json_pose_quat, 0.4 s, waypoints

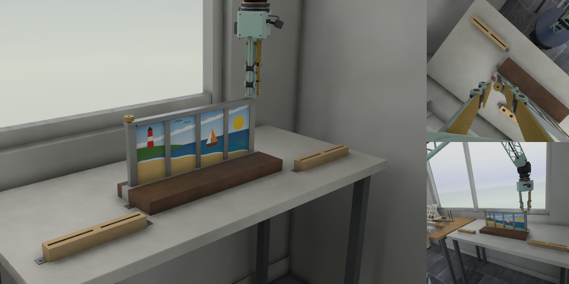R 886 -219 247, 0 0 -100, -53 85 0, 40. Base. Camera -198 885 567, 72 -62 -31, -65 -76 1
{"arm": {"position": [0.886, -0.219, 0.247], "rotation": [0.001, 0.278, -0.961, 0.001], "gripper": 0.040}, "base": [0.000, 0.000, 0.000]}

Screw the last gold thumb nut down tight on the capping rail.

{"arm": {"position": [0.877, -0.219, 0.324]}}
